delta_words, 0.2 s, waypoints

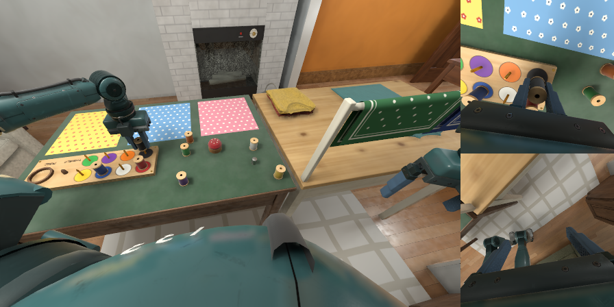R 403 326 165, 0 100 0, 97 0 -26, 110. L -307 403 402, 0 100 0, 99 0 17, 29. Base. Head 15 48. Camera 1242, 0 74 67, 100 0 0

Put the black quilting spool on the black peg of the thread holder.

L down 5 tipaway 0 close 3
